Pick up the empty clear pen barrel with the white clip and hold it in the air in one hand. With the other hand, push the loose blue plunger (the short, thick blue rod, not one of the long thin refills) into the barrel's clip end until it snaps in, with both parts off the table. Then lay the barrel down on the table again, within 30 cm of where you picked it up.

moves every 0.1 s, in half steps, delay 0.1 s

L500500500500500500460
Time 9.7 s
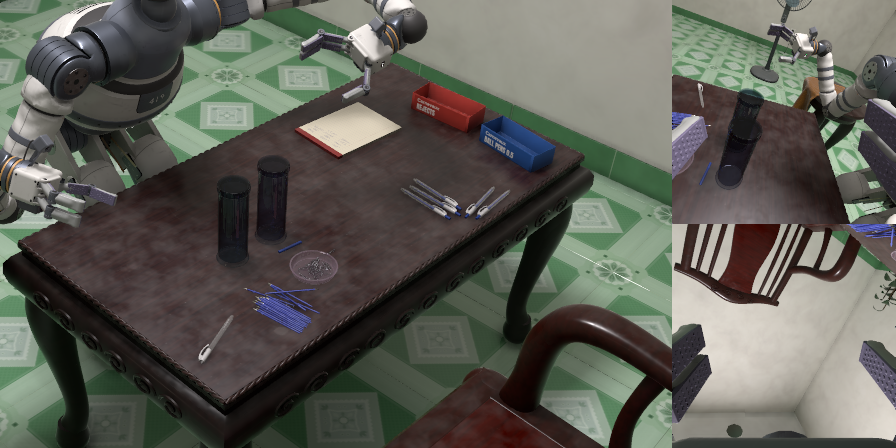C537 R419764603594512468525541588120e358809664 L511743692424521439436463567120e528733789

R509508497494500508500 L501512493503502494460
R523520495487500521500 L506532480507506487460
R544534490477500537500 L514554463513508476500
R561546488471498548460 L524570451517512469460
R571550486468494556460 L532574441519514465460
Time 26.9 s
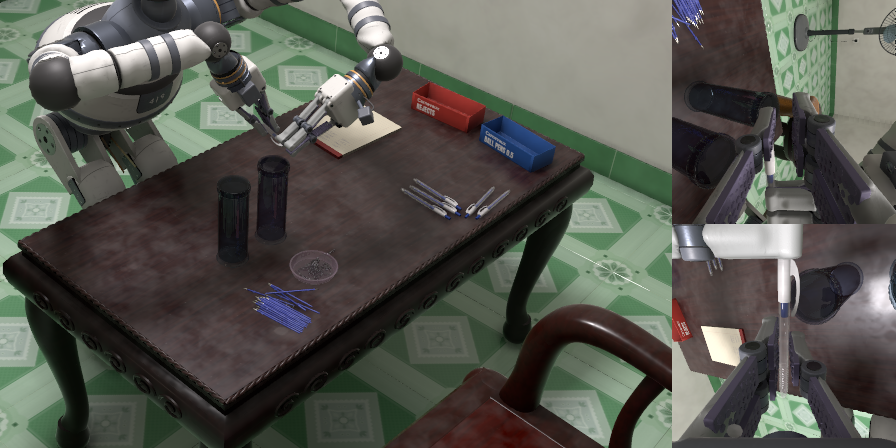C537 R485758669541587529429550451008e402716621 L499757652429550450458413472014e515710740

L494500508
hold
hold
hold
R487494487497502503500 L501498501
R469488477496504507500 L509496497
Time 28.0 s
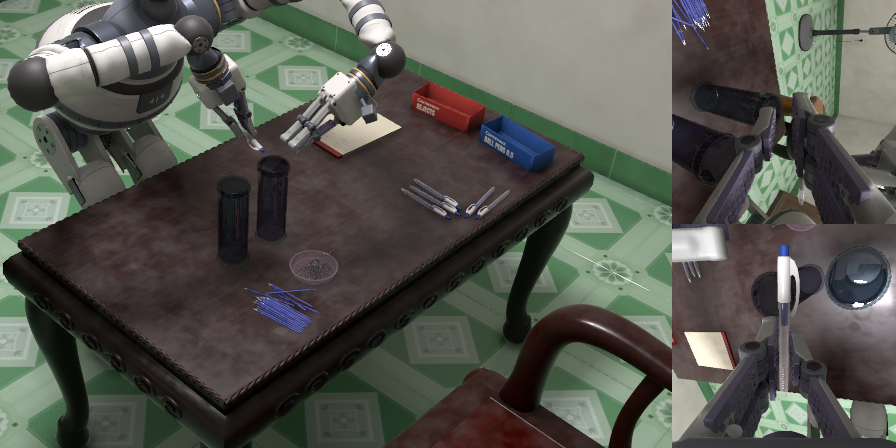C537 R473755658534591523422541453008e392716620 L501756650431553450456415470014e514709739

R448524396491510520500 L516502482506494486500
R463534394490508518500 L514500480504494487500e475486477
R474544394490508518500 L513502482504494487500e469484474
R485556397491508517500 L511502480504492487500e468482476
R495566401490508515500 L511502480506492486500e470486476
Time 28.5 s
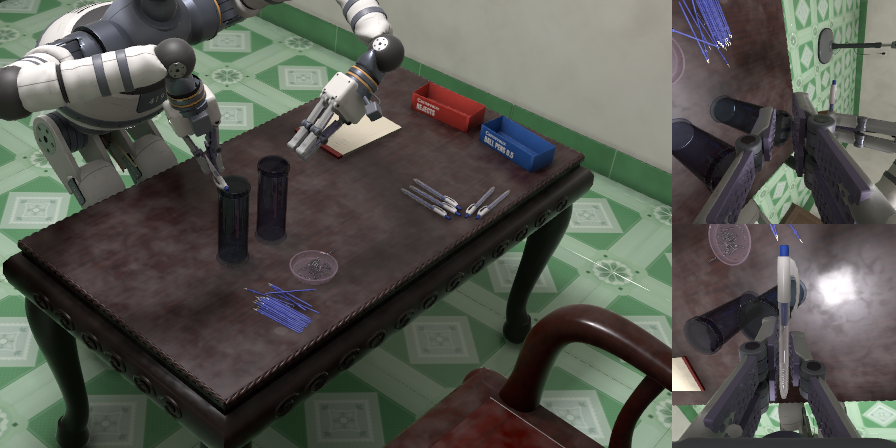C537 R462761634522596515414527456008e384720618 L505756646440562449449422464014e508706734

R504572407490508513500 L511502480506492486500e469488474
R511578411490508513500 L511504480503494486500e469492474
R516586420491506511500 L510502479503494486500e468492473
R520590427490506510500 L510502479504494487536e466496471
R522596434490506510500 L510502479504492487500e465496470
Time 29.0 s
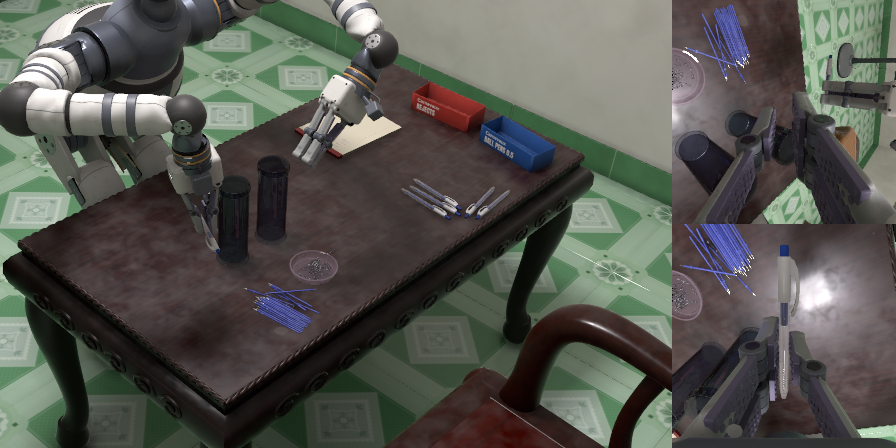C537 R463779612511599509409514461008e389726616 L507757641451571449442430459014e501704728

R522600442490506510500 L511504480504492487500e465500470
R522606451490506510500 L511502480506492486500e465502470
R520606461490506510500 L510502482506494486500e465506470
R514596472493504507500 L509502483504494487500e468506473
R509578483493504504500 L507502487501496490500e475504480
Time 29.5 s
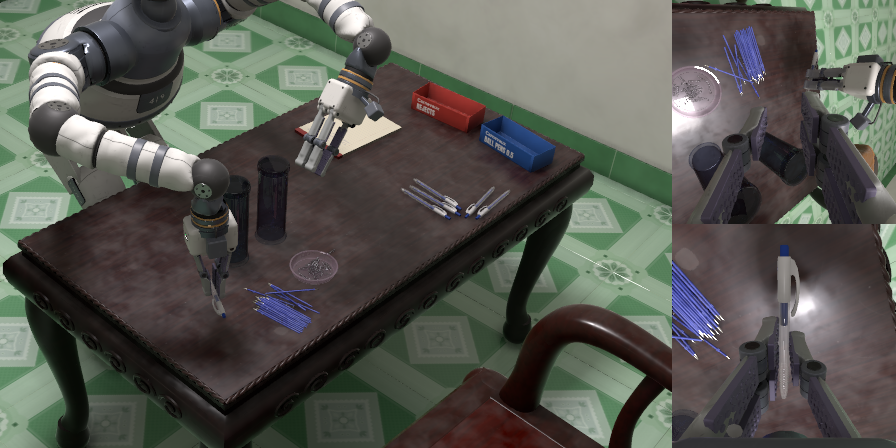C537 R467803599502600503406503465008e402735616 L510758637462578449438438452041e493704720

R504560490 L506500492501496493500e480504483
R501544496 L504500493501498496500e485506487
R501530499
R500518500
R501508501
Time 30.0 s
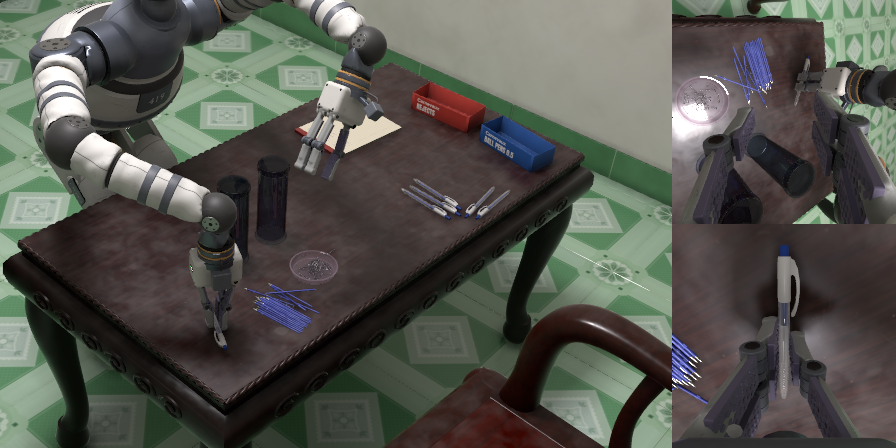C537 R469817596500600500406500467008e407742616 L511758634468580450435443449050e488706716

hold
hold
R500502500500500500514
hold
hold
hold
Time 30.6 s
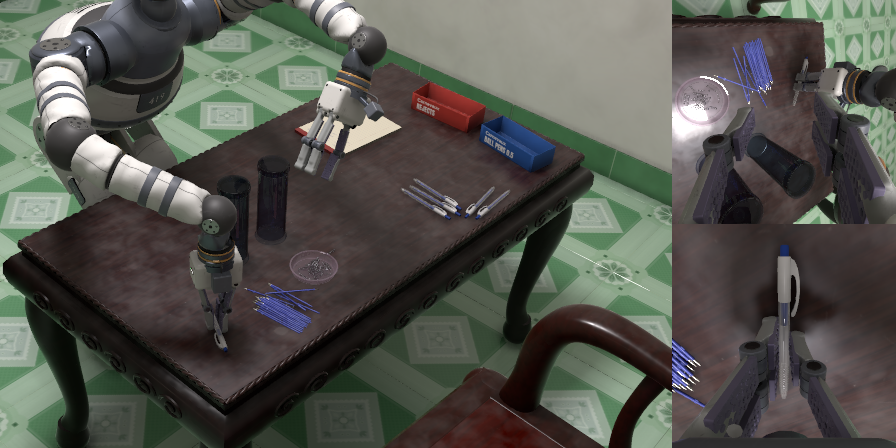C537 R469818596500600500406500467010e407742616 L511758634468580450436443449050e488706716

hold
hold
R501496501
R500480503
R497464503496500496528
R496452504489500489500
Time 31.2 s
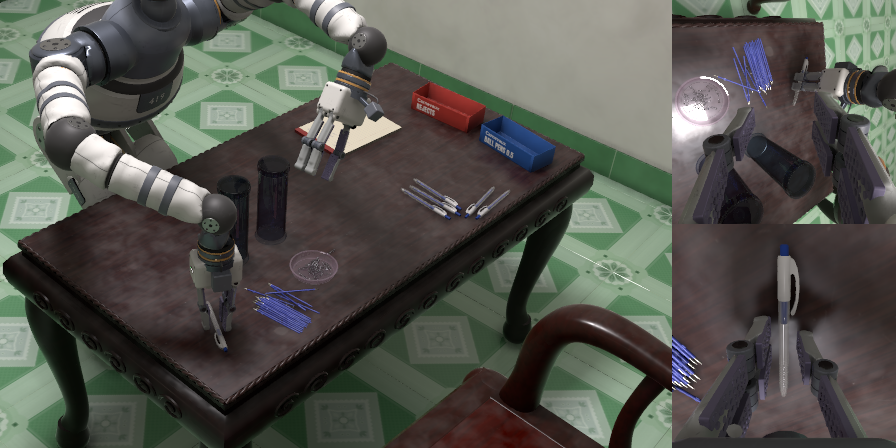C537 R469816597500600500406500467022e406741616 L511758634468580450436443449050e488706716

R493454507480500483500
R491456508476500479500
R490458510478500477500
R490458510478500477500
R491464508480500480500
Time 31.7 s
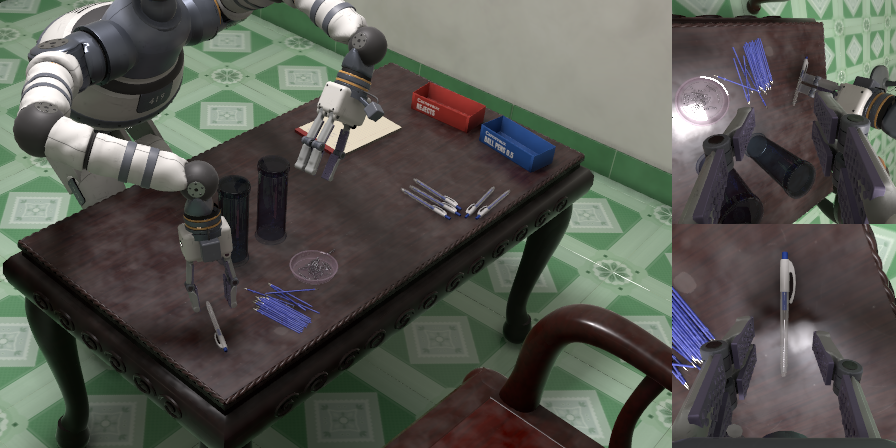C537 R467805598514598484406508466050e393734615 L511758634468580450436443450050e488706716

R494470508483500483500
R497480506490500490500
R499490504496500496500
hold
hold
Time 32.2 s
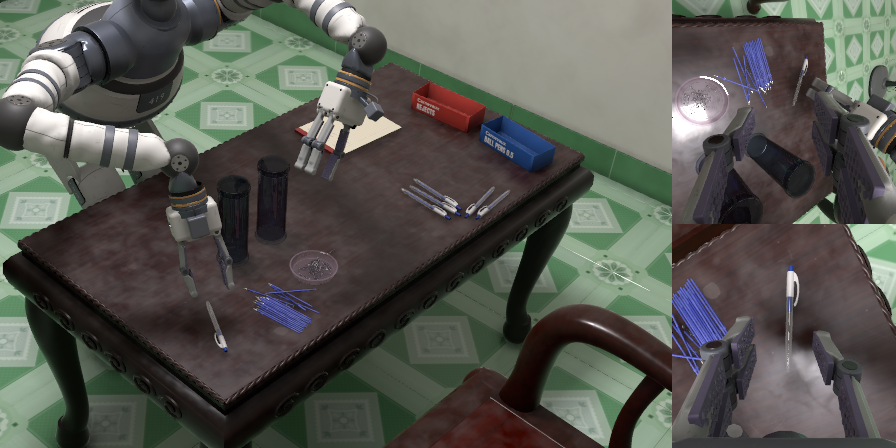C537 R466799600525593472408515465050e385732615 L511758634468580450436443449050e488706716

hold
hold
hold
hold
hold
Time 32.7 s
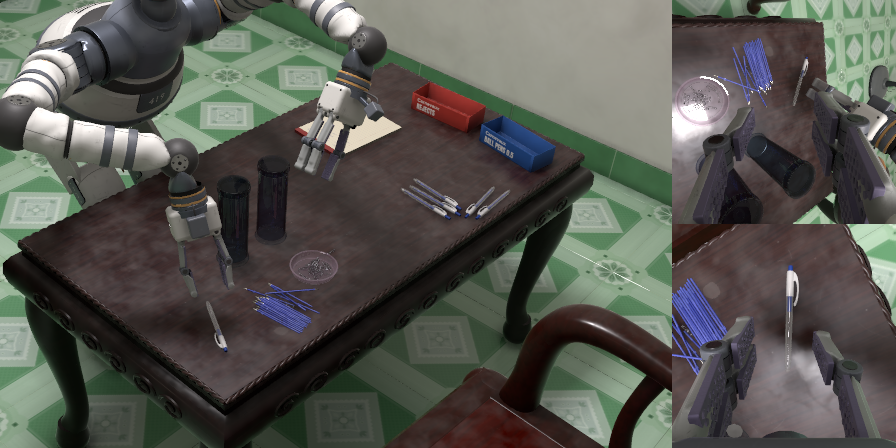C537 R466799600525593472408515465050e385732615 L511758634468580450436443449050e488706716

hold
hold
hold
hold
hold
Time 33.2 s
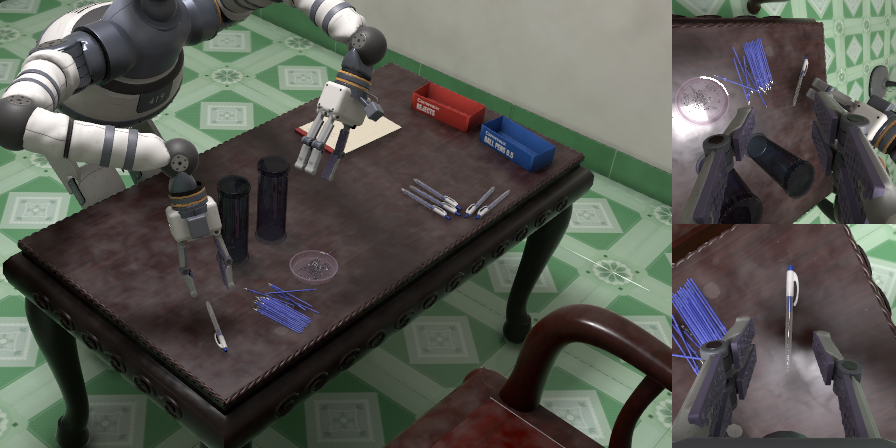C537 R466799600525593472408515465050e385732615 L511758634468580450436443449050e488706716

done
